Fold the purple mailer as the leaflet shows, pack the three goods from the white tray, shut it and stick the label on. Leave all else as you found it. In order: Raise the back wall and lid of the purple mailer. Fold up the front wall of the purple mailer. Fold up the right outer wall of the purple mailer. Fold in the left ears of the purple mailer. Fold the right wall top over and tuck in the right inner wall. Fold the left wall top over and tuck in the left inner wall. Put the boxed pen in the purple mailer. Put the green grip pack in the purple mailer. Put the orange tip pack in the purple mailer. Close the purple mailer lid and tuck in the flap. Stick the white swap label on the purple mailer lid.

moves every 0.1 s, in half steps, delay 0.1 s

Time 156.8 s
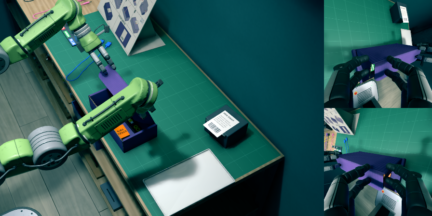C547 R480761495489579560564552443034t518476645i518525646m482524646r482475645e421734426 L451761540551579467527449419039t518527646i518472646m482472646r482524645e358727515

Ri500496499
Lr500497500
R494510496500500496500 L500510487504504498500
R485516492501498488500t500500501i500499500m500499500r500502500 L494516478511506495500
R474524488501496479500t500499501r500501500 L486524471517504489500
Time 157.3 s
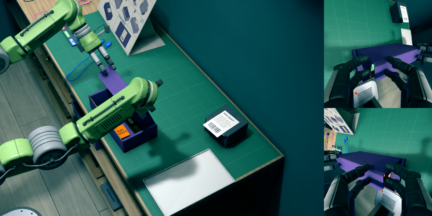C547 R480761495490579560565551444032t518476645i518524645m482524646r482476645e420734425 L451761540551579468526449418039t518527646i518472646m482473646r482523645e358728515

R469528486503498474500t500498501i500501501m500501500r500498501 L480528469522502487500
R466530486505500473500 L477530471523500484500i500509498m500505499r500499500
R467530487506502471500t500498501i500501500m500501500r500497501 L476530474523498484500t501498500i500505499m500502500r500502500
R469530486507504470500i500502500 L476532474524496481500t500501501i500501500m500499501r500505501
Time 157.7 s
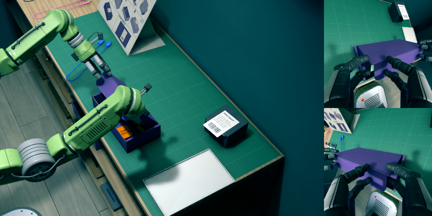C547 R475766492505578562574539446036t518474646i518526646m482527646r482475646e406747420 L446766535559578480520461410037t518525646i518473646m482475646r482522645e346739504

R471532486510506471500m500499500r500498500 L477534476524496481500t500502501i500499500m500498501r500506501
R476526478506512486500r500499501 L479530484517498485500t500503501r500504501
R483518470497522508500r500499501 L483522493m500499500
R493514468490522525500i500500501m500497500r500499501e504494498 L483506506t500507501i500494501m500494500r500507501
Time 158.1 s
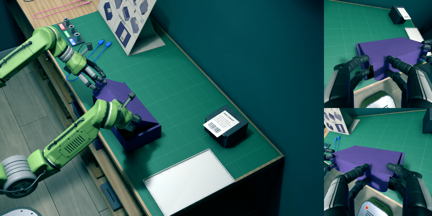C547 R470771488520574565576530442038t518473646i518527646m482529647r482472646e395755414 L442771531568573492518472406040t518527647i518472646m482472647r482527646e336746497

R498518470484512530500e527486509 L479488517t500511500i500489500m500489500r500512500
R501518475484504526500i500503501r500501500e533480513 L500474513500496500500t500515500i500485500m500484500r500516500e508500507
R501514479486500520500i500504501e519488506 L538472499500492500500t500517500i500483500m500483500r500517500e532494511
R498510483491500513500i500505501e519484506 L573480484502486504500t500517500i500482500m500482500r500518500e527496509
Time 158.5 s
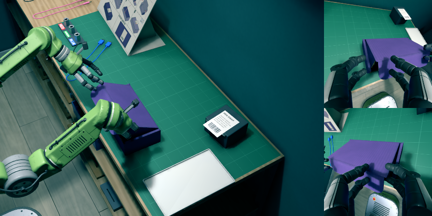C547 R469775483510583555565537433036t518473646i518524646m482527647r482472647e400752416 L441769534568573493520472406066t518541647i518459647m482459647r482541647e338746498

R500502491495500507500i500506501m500501500 L589492476504480507500t500514500i500485500m500485500r500515500
Rm500501500 L597510475508476512500
R499500498i500503500 L598524476512474516500
Ri500499500 L593530476517476516500
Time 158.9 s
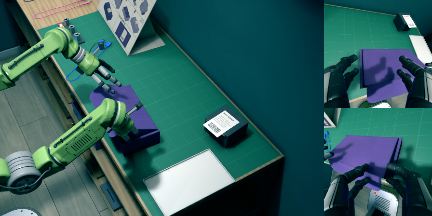C547 R469775481506585553563538432041t518473646i518529647m482527647r482471647e401750416 L459769530564577505534477409099t518558647i518443647m482443647r482558647e353741499

Rr500502499 L590532475517480516500
L585536478516484514500
L581536478512486512500
Rr500503500 L571532481511488508500
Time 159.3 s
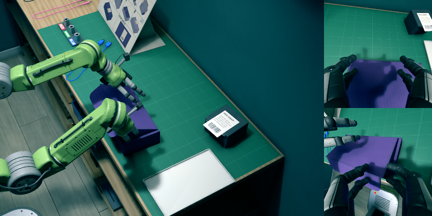C547 R469775481506585553563538432039t518473646i518528647m482527647r482471647e401750416 L476776527554582519547490412100t518558647i518442647m482442647r482558647e367736497

L563528482510490506500
L552526483507494505500
Rr500504499 L542522486506496504500
L525514492503496501500
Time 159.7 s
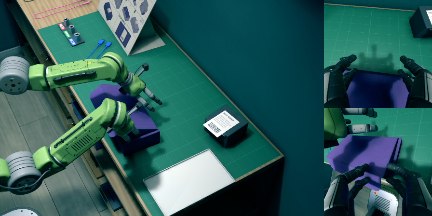C547 R469775481506585553563538432039t518473646i518528647m482527647r482471647e401750416 L489783524547584528553498415100t518558647i518442647m482442647r482558647e383728495

Rr500505499 L509506496502498499500
hold
hold
L498498501
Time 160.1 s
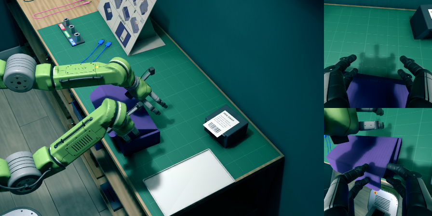C547 R469775481506585553563538432039t518473646i518528647m482527647r482472647e401750416 L493785523545584530555500416100t518558647i518442647m482442647r482558647e387725494

hold
R497500499500502500500 L501500497500502500500
R495500489497508504500 L511504486501508497500
R490502480495514509500r500504500 L521510470502514495500
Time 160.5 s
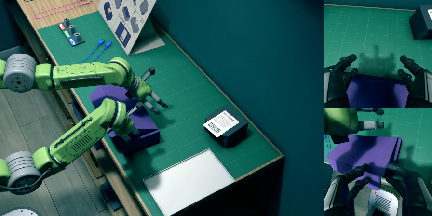C547 R469775480506585552561538431039t518473646i518528647m482527647r482473646e400751416 L494785522547583529553500415100t518558647i518442647m482442647r482558647e388725494

R492506475494516510500 L519518462504516494500
R496510478494516510500 L511522463504516494500
R498508487 L494522474
R498504496498504501500r500501500 L481518485501504497500
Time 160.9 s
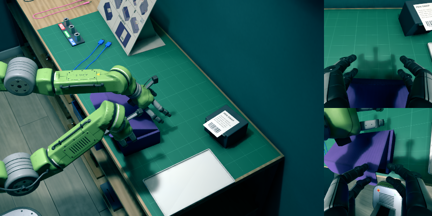C547 R468777476506587549551539424041t518471647i518528647m482527647r482475647e399750415 L497789515552581526544500410100t518558647i518442647m482442647r482558647e387728492

R502502504503500492500r500499500 L478508491
R505500506506500486500 L483502493
R508498507509500482500
R511496508509500482500r500499500 L492502497m500500499
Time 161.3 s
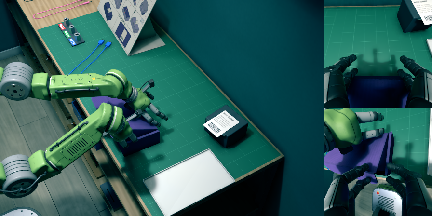C547 R470777476512585552554538425040t518472647i518528647m482527647r482475646e397753414 L494790513553581526544500410100t518558647i518442647m482442647r482558647e384731491

R512496507508500480500r500498500
R512500510508502480500 Lr500501499
R512502510510502479500r500499501
R512504510509500482500
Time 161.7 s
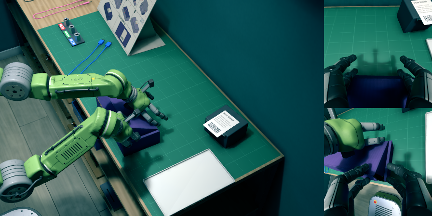C547 R472777478522579557559536427040t518472647i518528647m482527647r482473645e393756412 L494790513553581526544500410100t518558647i518442647m482442646r482557647e384731491

R511504508508500485500
R508506507505502488500
R505504506 Lr500503499
R503502505500502496500r500501501
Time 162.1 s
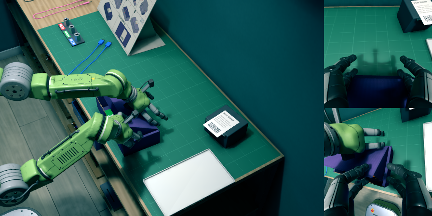C547 R474777478528575560561534429040t518472647i518528647m482527647r482471646e391758411 L494790513553581526544500410100t518558647i518442647m482442646r482557647e384731491

hold
Lr500503500
R500502504r500502501 Lm500500501
R497510504504502494500
R494518501505502488500
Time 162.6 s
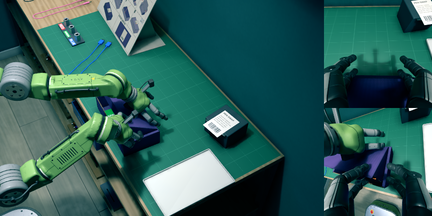C547 R474777478528575560562534429039t518473646i518528647m482527647r482471647e391758411 L494790513553581526544500410101t518558647i518442647m482442646r482558647e384731491

R491524500506502486500r500502501
R491524500506500486500
R493524499505500487500
R493522499504502489500t500500501r500502500
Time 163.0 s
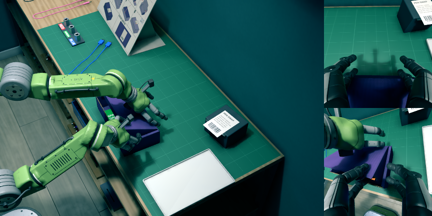C547 R473781478534570563564532430039t518473646i518528647m482527647r482472647e385762408 L494790513553581526544500410101t518558647i518442647m482442647r482558647e384731491

R491520500 Lm500500499r500503499
R491516500
R494510501499500498500
Rt499500500r500502499
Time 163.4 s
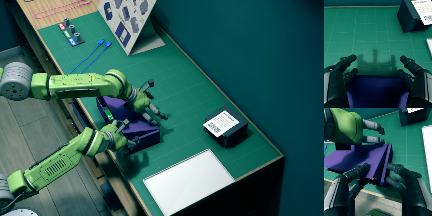C547 R471785477538567564565530430039t519473647i518528647m482527647r482473647e380764406 L494790513553581526544500410100t518558647i518442647m482442646r482558647e384731491

hold
hold
R489510496496500504500
R480520492494498510500t498499500 Lm500499500
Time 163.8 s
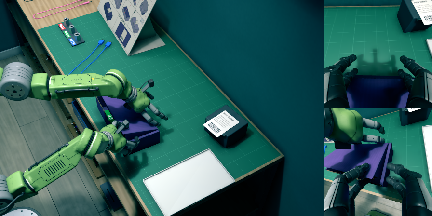C547 R470785477537568564565530430039t519473647i518528647m482527647r482473647e380764406 L494790513553581526544500410100t518558647i518442647m482442646r482559646e384731491

R478526491492498515500 Lr500502500
R481526494492498515500
R487526495492500515500r500500499 Lr500501500
R492530497491500513500 L496500502t500497499i500502499m500503500r500497500
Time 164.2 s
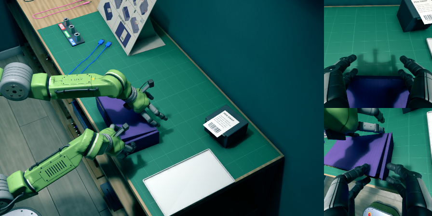C547 R467791475529574561562534429040t518472647i518528647m482527647r482474646e380763406 L494790513553581526544500410100t518558647i518442647m482442646r482560646e384731491

R496524500495500509500r500499500 L502488504t500492499i500507499m500509500r500491500
R498516501497500504500 L507474505t500489500i500511500m500513500r500487500
R498510501 L504456504496500500500t500491500i500513500m500513500r500487500
R498500501t500501500 L494446505491500500500t500494500i500513500m500513500r500488500
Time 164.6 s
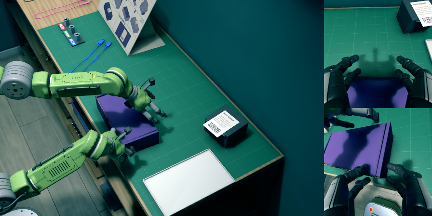C547 R467794475526576559561534428041t518471647i518528647m482527647r482473646e382763407 L495786514553581525544499410079t518547647i518453647m482454646r482548646e385729491

R496490500t500502500 L474444511485502501500t500496500i500512500m500512500r500488500
R496474500t500502499 L455454518480502501500t500495500i500512500m500512500r500488500
R497452495 L428472531472502503500t500493500i500512500m500512500r500488500
R497444490t501500500 L405486538466502503500t500491500i500512500m500512500r500488500
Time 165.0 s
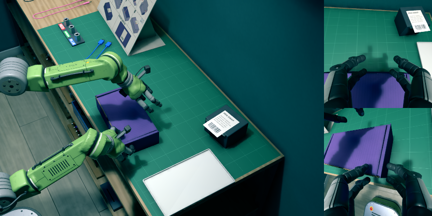C547 R466790474526577559561534428039t518473646i518528647m482527647r482473646e382762407 L487777517552584514543488411058t518541647i518468647m482469646r482533646e378729495

R496458491 L393494541464502504500t500488500i500506500m500505500r500490500
L397496540466502503500t500488500i500505500m500505500r500495500
L414496534473502504500i500501500m500501500r500499500
L436498525481502503500t500492498i500515496m500515496r500486496e464514518
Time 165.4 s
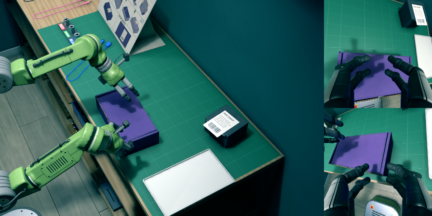C547 R466785473526577559561534428039t519473647i518528647m482527647r482473646e383761407 L467776524551586494542469415036t518527647i518475646m482476646r482525646e363733502

L466498512t500498500i500502500m500501500r500498500
Lt500495499i500506499m500506499r500494499
L497498499t500485495i500517493m500517493r500483493
Lt500500501i500496501m500496501r500504501
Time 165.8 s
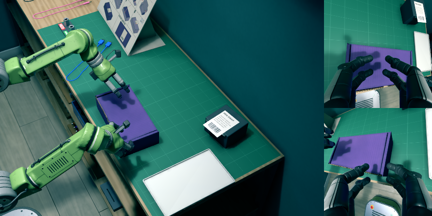C547 R466785473526577559561534428039t519473647i518528647m482527647r482473646e383762407 L463776525551586491542466416024t518522645i518482645m482483645r482518645e360735503

hold
hold
hold
R497498499 L496500502
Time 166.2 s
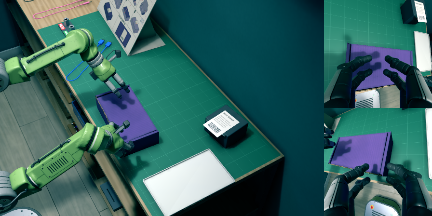C547 R466785473526577559561534428039t519473647i518528647m482527647r482473646e383762407 L463776525551586491542466416029t518523647i518478646m482478646r482522646e360735503

hold
hold
hold
B503498500
B513491500
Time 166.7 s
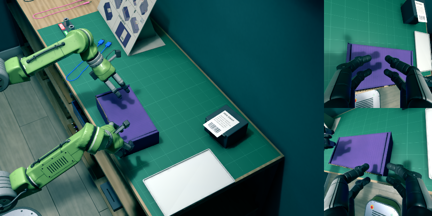C547 R466784473526577559561534428039t519473647i518528647m482527647r482473646e383762407 L463776526551586491542466416030t518523647i518477646m482477646r482523646e361735503

B525483500
B531479500
B527481499
B516489499
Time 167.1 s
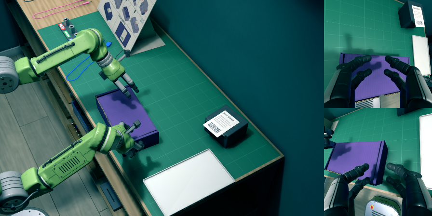C547 R480785472526577559561534428039t519473647i518528647m482527647r482473646e396762406 L477777525550586490542466416030t518523647i518477646m482477646r482523646e373735502

L490494498
hold
hold
hold
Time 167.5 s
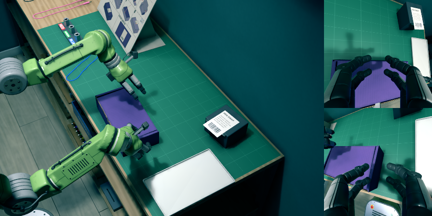C547 R479784472527576559561534428039t519473647i518528647m482527647r482473646e397762406 L476775525551585491542466416030t518523647i518477646m482477646r482523646e374735502

hold
hold
hold
hold
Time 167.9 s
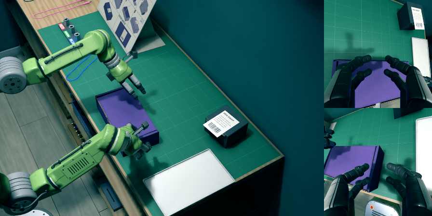C547 R481785472526577559561534428039t519473647i518528647m482527647r482473646e397762406 L478777525550586490542466416030t518523647i518477646m482477646r482523646e375735502

hold
hold
R535498503492490475500t500504500i500495500m500495500r500504501 L487496502498500501500
R572500507484478450500t500505500i500494500 L480494505
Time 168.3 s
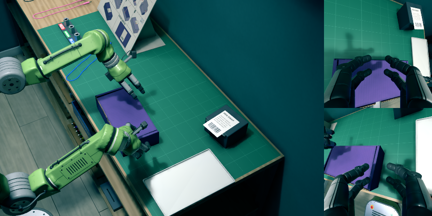C547 R481784472527576559561533428039t519473647i518528647m482527647r482473646e397762406 L477776524551586490542466416030t518523647i518477646m482477646r482523646e375735502

R592500510478472433500t500505500i500494500m500495500r500505500 L474490506496502502500
R590500511475472427500t500505500i500495500m500495500r500506500 L471488505496502500500
R587498513475474423500t500508498i500488496m500488496r500513496 L469488504496502500500
R582500513474474419500t500502500i500498500m500498500r500502500 L466490503496502502500
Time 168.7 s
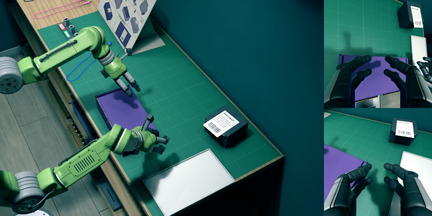C547 R500785474549568555580490441024t519480646i518520647m482521647r482480647e402764408 L472774526550586488542464417030t518523647i518477646m482477646r482523646e371735502

R580502512473474418500m500501501r500499501 L467488505495502503500
R578504513470476417500 L470488503
R573504513469478419500 L473492504496502502500
R565506515468480422500 L473492504496502502500
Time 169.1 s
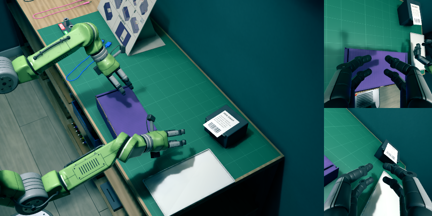C547 R517785477571545555568437462022t519481646i518519647m482519647r482481647e403767409 L466772526549586485541462417030t518523647i518477646m482477646r482523646e368735502

R554508511473482431500 L478490504
R545508509475486441500 L479492502496500502500
R538508506478488451500 L483492502
R531510505480492459500 L485496501498502501500
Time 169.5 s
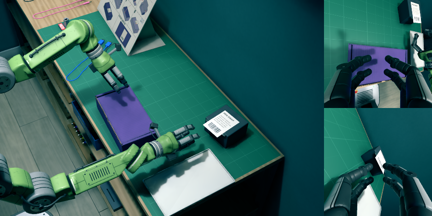C547 R528786480579521558536408484022t519481646i518519647m482519647r482481647e408769411 L461770527549586483541460418030t518523647i518477646m482477646r482523646e365734502

R528510502483492466500 L487496502498502501500
R524510504483492470500e518496505 L489494501e500506504
R525510506483492470500e537486511 L487494502498500501500e500510504
R524514504484494472500e524486508 L487496502e500510504
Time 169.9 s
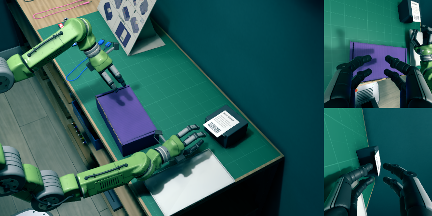C547 R535789481579509561512401499022t519481646i518519647m482519647r482481647e416769413 L459770528548586482541460418030t518523647i518477646m482477646r482523646e363736502

R516504501491496482500e529484508
R504502498496498493500 L495500498
hold
hold
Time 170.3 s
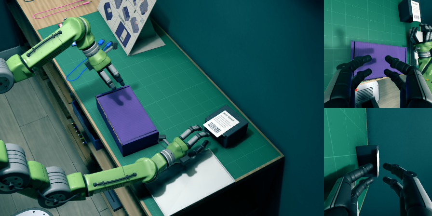C547 R537790482578505562504400503022t519481646i518519647m482519647r482481647e419767414 L458769528548586481541460418030t518523647i518477646m482477646r482523646e363735502

hold
hold
R500496500 L500500500
hold
L499498498
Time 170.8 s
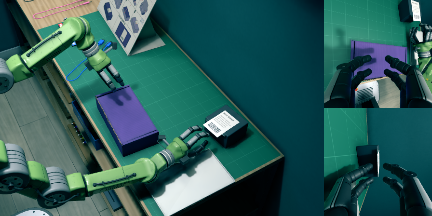C547 R537790482578505562504400503022t519481646i518519647m482519647r482481647e419767414 L458770528548586481541459418030t518523647i518477646m482477646r482523646e363735502

hold
hold
hold
R512496514
R525496528500498500500
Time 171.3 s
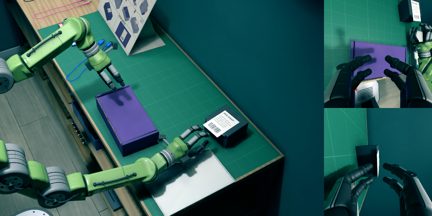C547 R537790482578505562504400503022t519481646i518519647m482519647r482481647e419767414 L458769528548586481541460418030t518523647i518477646m482477646r482523646e363735502

R532496533
R527502527
R518500518
R509498509 L497498499
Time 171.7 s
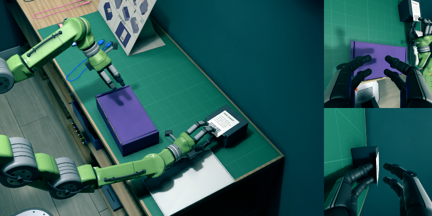C547 R544790488578505563504400503022t519481646i518519647m482519647r482481647e429760419 L458770528548586481541460418030t518523647i518477646m482477646r482523646e363735502

hold
hold
hold
Rt500503500i500497500m500496500r500504500
R499498498t500505500i500494500m500494500r500506500
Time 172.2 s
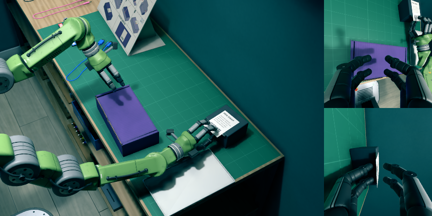C547 R544790489578505563504400503022t519481646i518519647m482519647r482481647e429759420 L458769528548586481541460418030t518523647i518477646m482477646r482523646e363735502

R500496500m500494500r500506500
Rt500505500i500494499m500494499r500506499
Rt500505500i500494499m500494499r500506499
Rt500505500i500495500m500495500r500506500
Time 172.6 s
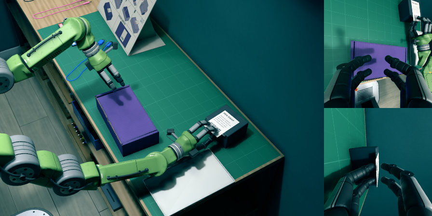C547 R545790489578505563504400503011t519487646i518513647m482513647r482487647e430759420 L458769528548586481541460418030t518523647i518477646m482477646r482523646e363735502

Rt500505500i500496500m500496500r500505500
Rt500505500i500496500m500495500r500505500
Rt500504500i500495500
Rt500503498i500494497m500493497r500507497
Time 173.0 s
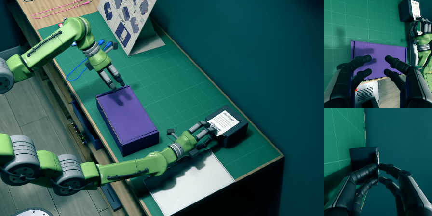C547 R545790489578505563504400503000t519493647i518508647m482508647r482493647e430759420 L458769528548586481541460418030t518523647i518477646m482477646r482523646e363735502

Rt500509495i500486492m500485492r500515492
Rt500514491i500479487m500478487r500523486
Ri500480489
Rr500522488
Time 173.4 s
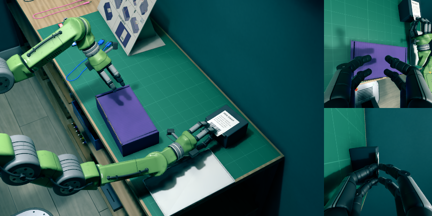C547 R545790489578505563504400503000t519494646i518506645m482506646r482495646e430759420 L458770528548586481541460418030t518523647i518477646m482477646r482523646e363735502

Rt500513493m500480489r500521488
hold
hold
hold
hold
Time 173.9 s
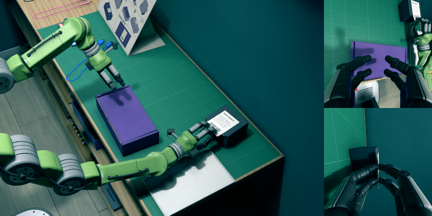C547 R545790489578505563504400503000t519495645i518506645m482506646r482495646e430759420 L458770528548586481541460418030t518523647i518477646m482477646r482523646e363735502

R493494495
R490486494
R487476491
R488462493
R487454497
